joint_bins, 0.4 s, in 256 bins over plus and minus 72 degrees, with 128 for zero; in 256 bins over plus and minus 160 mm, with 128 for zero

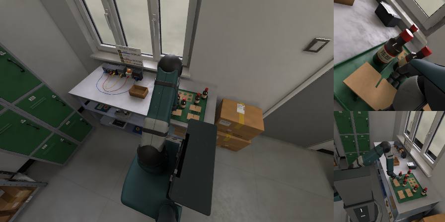R joints 87 48 124 -27 -4, 99 -466 789, -5 3 -100, 12 -99 -3, 62, tips 15 8 125, 21 85 126, 4 85 125. Torso joints 664. Base. Head -72 54. Camera -37 105 1606, 18 -55 -81, -95 -32 0

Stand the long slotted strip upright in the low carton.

124 121 122 160 79 125 128 128 128 128 128 128 128 128 128 128 128 128 128 128 128
